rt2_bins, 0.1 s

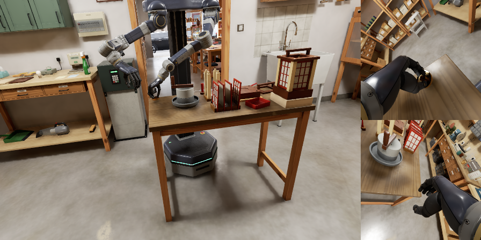R 406 -508 1004, 0 0 -100, 64 77 0, 43, tips 15 18 124, 21 76 125, 4 77 125, -12 77 122, -27 79 109. L 203 -337 845, 0 0 -100, 26 96 0, 16, tips 15 -31 124, 24 -61 126, 7 -63 125, -9 -40 59, -21 -40 54. Base. Camera 1555 -679 1303, -84 32 -43, 39 92 -8

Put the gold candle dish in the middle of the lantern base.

0 128 128 128 128 128 128 141 128 128 128 128 128 128 128 128 128 128 128 128 128 128 128 128 128 147 128 128 128 252 128 127 128 128 128 128 128 129 128 128 128 128 128 128 128 128 128 128
